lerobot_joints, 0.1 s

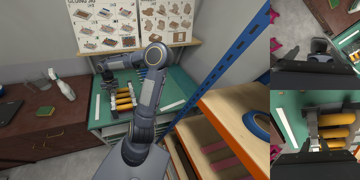R joints 57 14 50 104 -25 74 48, 365 -323 124, -12 12 -98, -71 -70 0, 35. L joints -27 25 0 49 -19 114 20, 458 146 391, 0 0 -100, 0 -100 0, 110. Torso joints 477. Base. Head -58 49. Camera 14 -67 638, 35 -56 -75, -85 -53 0
{"right_j1.pos": 57.0, "right_j2.pos": 13.6, "right_j3.pos": 50.1, "right_j4.pos": 104.5, "right_j5.pos": -25.0, "right_j6.pos": 74.0, "right_j7.pos": 48.0, "right_grip.pos": 32, "left_j1.pos": -27.2, "left_j2.pos": 25.4, "left_j3.pos": -0.4, "left_j4.pos": 48.5, "left_j5.pos": -19.4, "left_j6.pos": 114.2, "left_j7.pos": 20.1, "left_grip.pos": 100, "t1.pos": 477.0, "forward.pos": 0.0, "left.pos": 0.0, "turn_left.pos": 0.0, "pan.pos": -57.9, "tilt.pos": 48.9}

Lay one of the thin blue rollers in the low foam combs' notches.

{"right_j1.pos": 57.0, "right_j2.pos": 11.9, "right_j3.pos": 50.5, "right_j4.pos": 103.0, "right_j5.pos": -23.4, "right_j6.pos": 76.4, "right_j7.pos": 46.9, "right_grip.pos": 32, "left_j1.pos": -27.2, "left_j2.pos": 25.4, "left_j3.pos": -0.4, "left_j4.pos": 48.5, "left_j5.pos": -19.4, "left_j6.pos": 114.2, "left_j7.pos": 20.1, "left_grip.pos": 100, "t1.pos": 477.1, "forward.pos": 0.0, "left.pos": 0.1, "turn_left.pos": 0.0, "pan.pos": -57.8, "tilt.pos": 48.8}
